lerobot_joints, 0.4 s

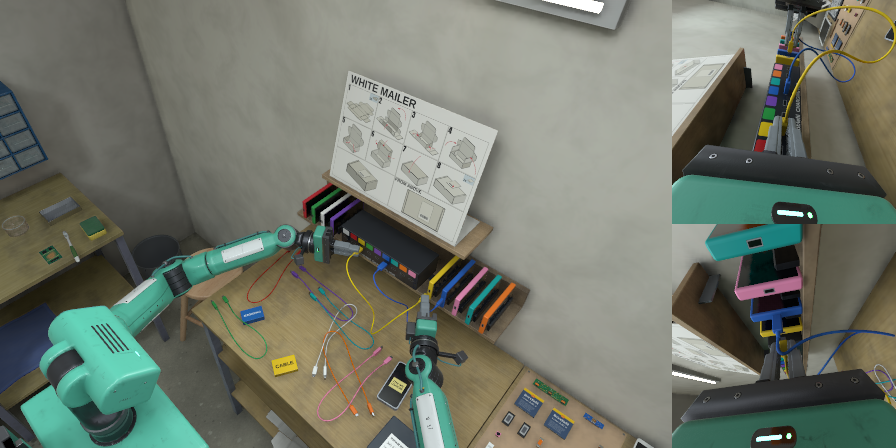R joints 86 55 -93 100 -33 -12 30, 763 -198 269, 82 58 0, 0 0 -100, 11. L joints 62 31 -51 81 119 -30 35, 779 58 267, 47 -88 0, 1 1 -100, 8. Torso joints 526. Base. Camera 72 -541 1256, 52 50 -69, 69 -73 -1
{"right_j1.pos": 86.2, "right_j2.pos": 54.6, "right_j3.pos": -93.1, "right_j4.pos": 99.5, "right_j5.pos": -33.4, "right_j6.pos": -11.5, "right_j7.pos": 30.5, "right_grip.pos": 10, "left_j1.pos": 61.7, "left_j2.pos": 31.2, "left_j3.pos": -51.4, "left_j4.pos": 81.1, "left_j5.pos": 119.1, "left_j6.pos": -29.6, "left_j7.pos": 35.4, "left_grip.pos": 7, "t1.pos": 525.6, "forward.pos": 0.0, "left.pos": 0.0, "turn_left.pos": 0.0}

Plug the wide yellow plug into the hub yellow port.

{"right_j1.pos": 85.3, "right_j2.pos": 53.4, "right_j3.pos": -91.7, "right_j4.pos": 97.3, "right_j5.pos": -34.0, "right_j6.pos": -10.4, "right_j7.pos": 30.7, "right_grip.pos": 0, "left_j1.pos": 61.9, "left_j2.pos": 30.7, "left_j3.pos": -51.4, "left_j4.pos": 80.3, "left_j5.pos": 118.9, "left_j6.pos": -29.2, "left_j7.pos": 35.2, "left_grip.pos": 0, "t1.pos": 525.7, "forward.pos": -0.2, "left.pos": 0.0, "turn_left.pos": 0.0}
